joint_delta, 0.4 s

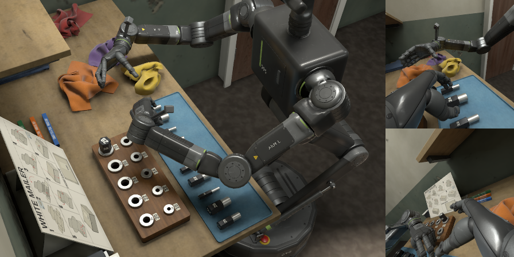R joints 24 41 -1 87 -65 61 -172, 521 -257 146, -5 97 -23, 99 9 14, 96, tips 15 -12 123, 21 106 124, 4 106 125, -13 107 122, -28 104 102. L joints 63 6 -57 66 103 -74 -33, 437 -125 63, -49 -27 -83, -9 96 -26, 53, tips 15 -13 124, 23 -81 126, 6 -80 126, -10 -40 66, -21 -39 59. Torso joints 241. Base. Camera 752 881 1227, -27 -59 -76, -92 38 3

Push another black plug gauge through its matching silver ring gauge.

L482475495447491505451485t500492500i500509500m500509500l500500500 B500500500
